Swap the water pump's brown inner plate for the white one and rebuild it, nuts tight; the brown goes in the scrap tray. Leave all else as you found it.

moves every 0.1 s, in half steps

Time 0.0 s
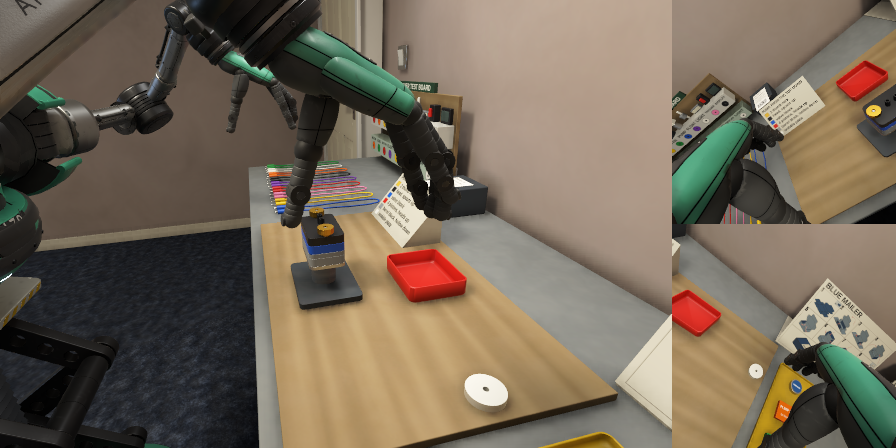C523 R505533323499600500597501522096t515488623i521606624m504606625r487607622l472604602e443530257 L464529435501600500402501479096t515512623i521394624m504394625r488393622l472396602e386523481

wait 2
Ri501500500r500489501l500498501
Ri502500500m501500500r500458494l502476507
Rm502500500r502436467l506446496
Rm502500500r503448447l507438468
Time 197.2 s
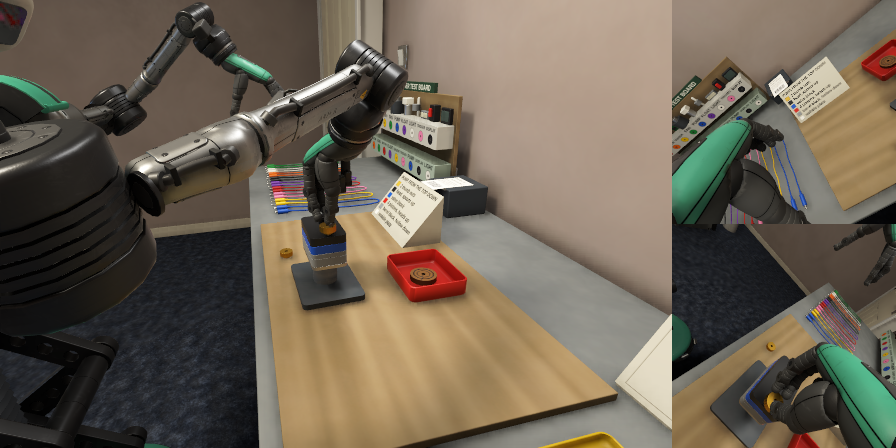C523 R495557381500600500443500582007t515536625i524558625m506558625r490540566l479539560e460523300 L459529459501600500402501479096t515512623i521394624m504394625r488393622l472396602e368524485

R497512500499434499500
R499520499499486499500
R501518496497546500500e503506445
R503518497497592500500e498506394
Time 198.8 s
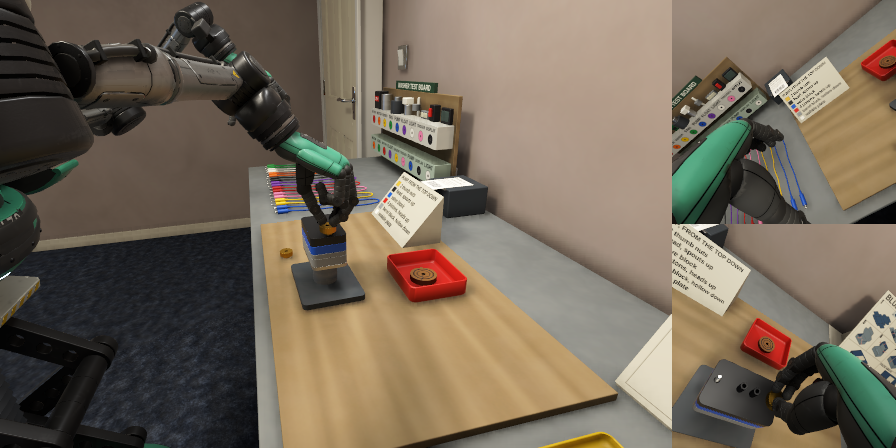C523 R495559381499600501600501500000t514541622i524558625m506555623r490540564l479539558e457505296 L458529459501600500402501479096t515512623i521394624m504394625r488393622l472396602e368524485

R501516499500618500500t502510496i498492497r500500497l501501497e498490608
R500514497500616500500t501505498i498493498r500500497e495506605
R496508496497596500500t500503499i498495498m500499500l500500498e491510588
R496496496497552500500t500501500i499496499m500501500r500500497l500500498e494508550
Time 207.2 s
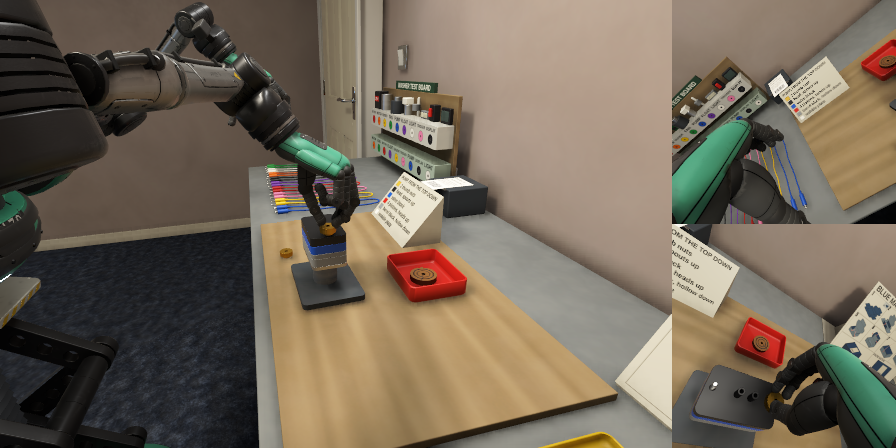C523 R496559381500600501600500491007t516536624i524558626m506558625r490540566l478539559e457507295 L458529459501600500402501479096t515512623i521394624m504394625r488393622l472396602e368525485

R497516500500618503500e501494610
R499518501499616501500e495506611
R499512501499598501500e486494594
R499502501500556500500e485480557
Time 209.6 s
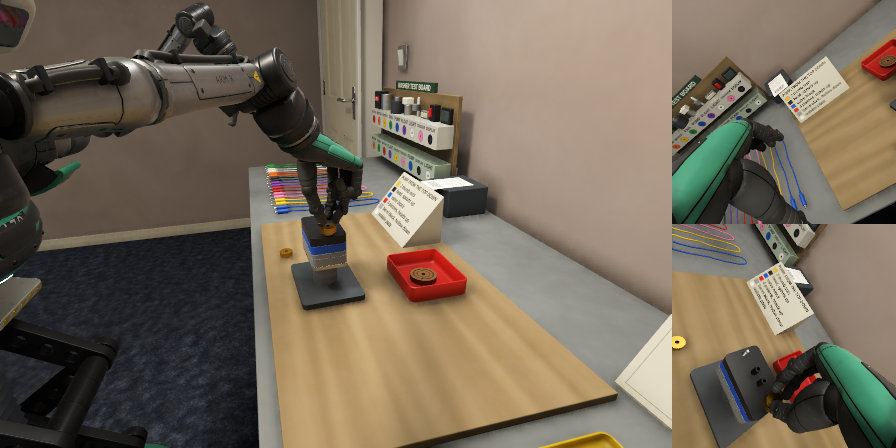C523 R495558381500600499568501573007t515536625i524558626m506558625r490540566l478539559e455509282 L458529459500600500402500479096t515512623i521394624m504394625r488393622l472396602e368525485

R499498499501398501500
R500498500500396500500
R500500500500394500500
R499500501500392500500e519532565
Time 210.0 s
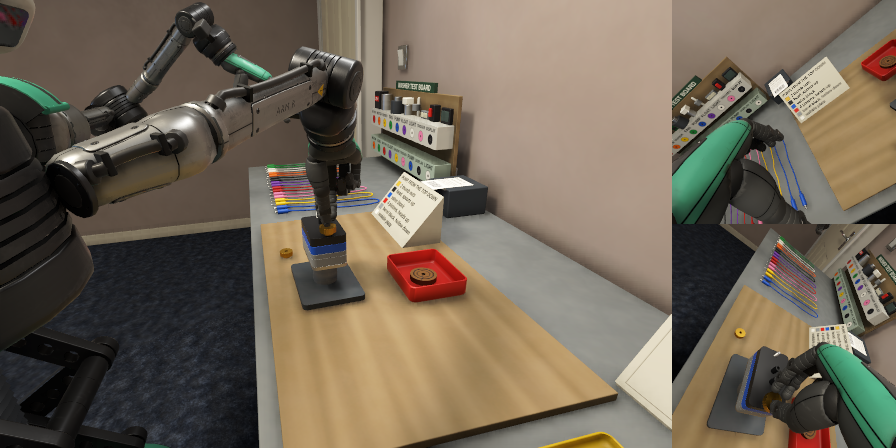C523 R495557381500600499501501600007t515536625i524558626m506558625r490540566l478539559e458520285 L458529459501600500402501479096t515512623i521394624m504394625r488393622l472396602e368525485

R497500500500392500500
R497498500500392500500
R499500499499396501500
R500510500499428501500
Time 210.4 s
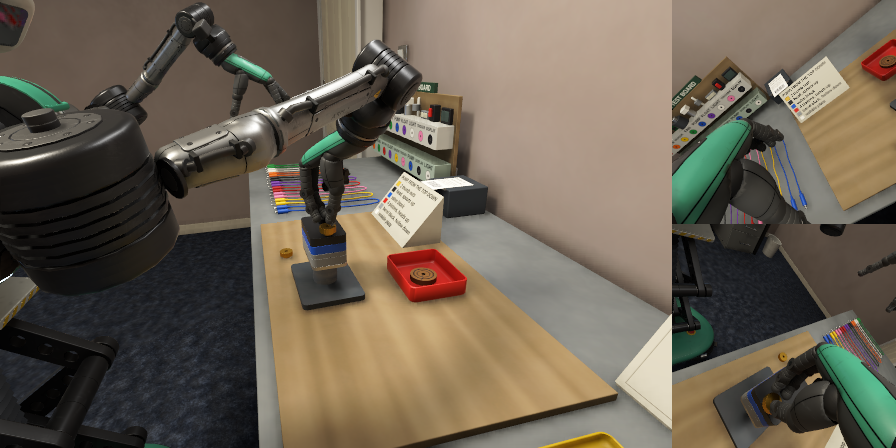C523 R495557381499600501426499567007t515536625i524558626m506558625r490540566l478539559e460523305 L458529459501600500402501479096t515512623i521394624m504394625r488393622l472396602e368525485

R500520500e497500535
R500518497499530499500e502504458
R500516497499582499500t499499500e501506400
R501516499500610500500e492504374
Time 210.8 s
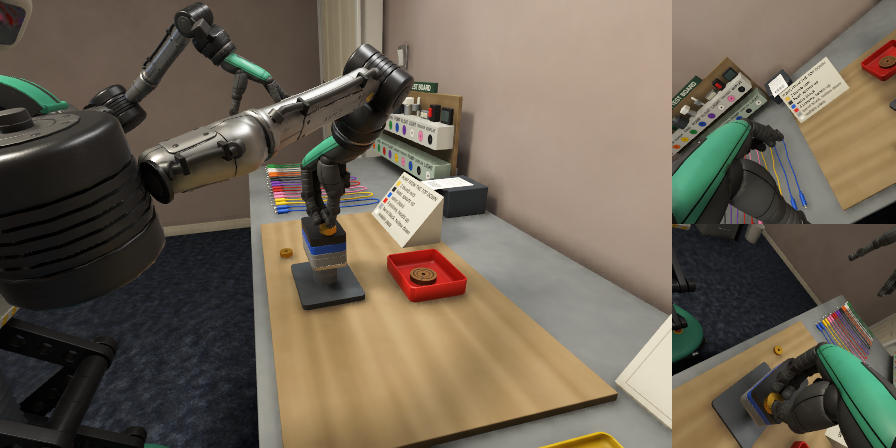C523 R494558381501600500441500581006t514537624i524558626m506558625r490540566l478539559e460522301 L458529459501600500402501479096t515512623i521394624m504394625r488393622l472396602e368524485

R501516499500616500500e484492386
R501516501501614501500t502498500e479478409
R500514500501608501500e480466437
R500514500503602500500t503497501e482458461
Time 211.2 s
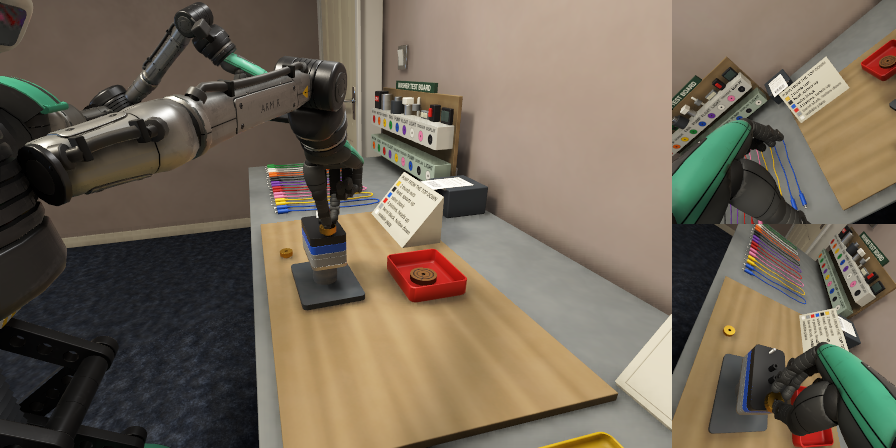C523 R495558382500600499526501597006t513537623i524558626m506558625r490540566l478539559e457517283 L458529459501600500402501479096t515512623i521394624m504394625r488393622l472396602e368525485

R499514501503598500500e487458482
R499514501503598500500t504497501e492458503
R499516501503604500500t504496501m500501500e498460526
R499516501503610500500e503458552
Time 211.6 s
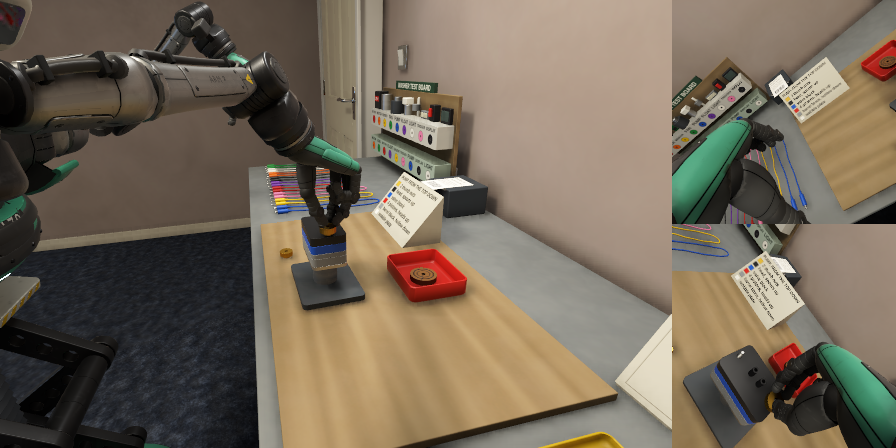C523 R495559381500600500583500555005t514538623i524558626m506558625r490540566l478539559e455508283 L458529459501600500402501479096t515512623i521394624m504394625r488393622l472396602e368524485

R497516503501614501500t504495502e506466572
R497516503501616501500e507474592
R499516501500616500500t504494503e506486602
R499516501500616500500t505493503m500500501e500494608
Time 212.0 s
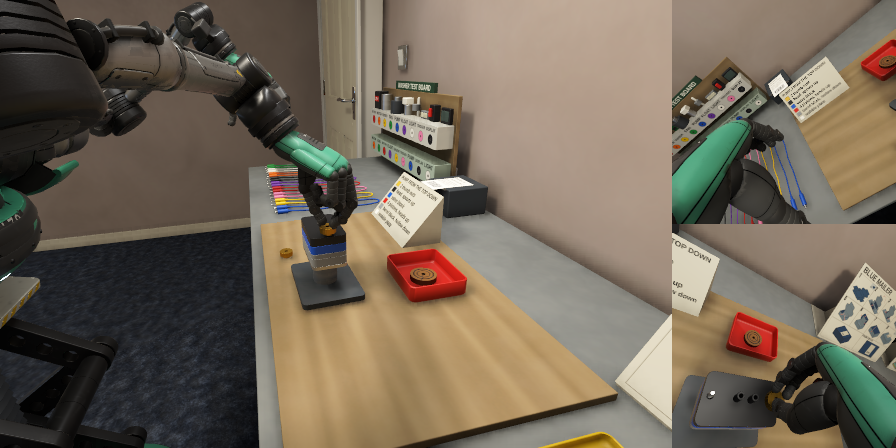C523 R495559381499600500597501476004t515539624i524558626m506558625r490540566l478539559e456502300 L458529459501600500402501479096t515512623i521394624m504394625r488393622l472396602e368525485

R500516503500616500500t504492503
R500514503499608499500t504491503
R500504503499570499500t504490502
R501494501499520499500t503489502
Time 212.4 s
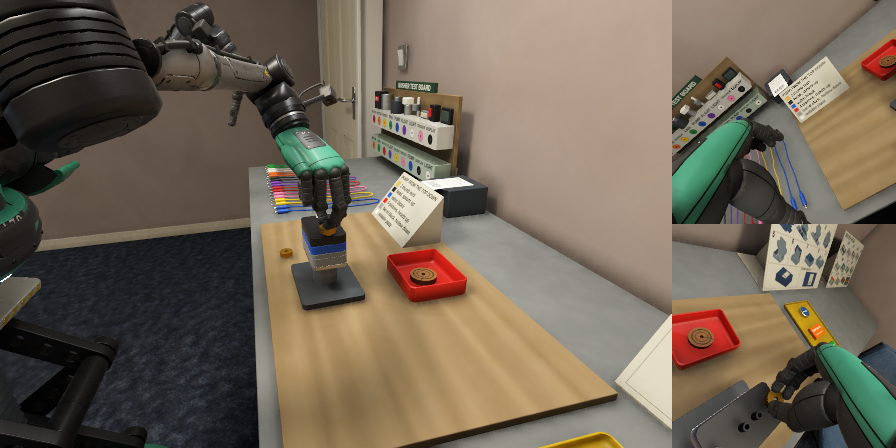C523 R495558381499600500566501425011t518533626i524558626m506558625r490540566l478539559e455504318 L458529459501600500402500479096t515512623i521394624m504394625r488393622l472396602e368525485

R503492500500460497500t500496500i500499500
R501494499500414497500t497504499e503478423
R499496499501390499500
R499498499500384500500
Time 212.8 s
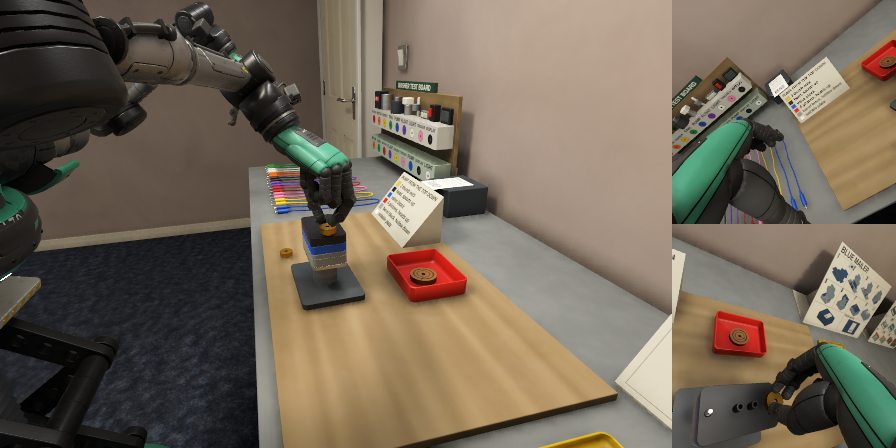C523 R495557381499600500597501476009t516534625i524558626m506558626r490540566l478539559e456501306 L458529459501600500402501479096t515512623i521394624m504394625r488393622l472396602e368524485

R500500500500384500500e498514394
R499500501501384499500
R499498501501386499500t499501500
R499500499501390499500e495538435
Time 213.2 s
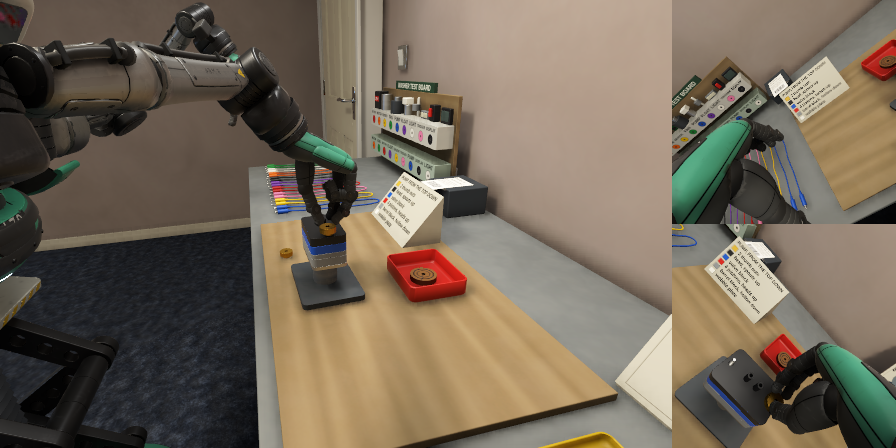C523 R495558382500600499583501555008t515535625i524558626m506558626r490540566l478539559e455506286 L458529459501600500402501479096t515512623i521394624m504394625r488393622l472396602e368525485

R499498499501394499500
R500498500500398500500
R501498501500398500500
R500500500501398501500e518564525
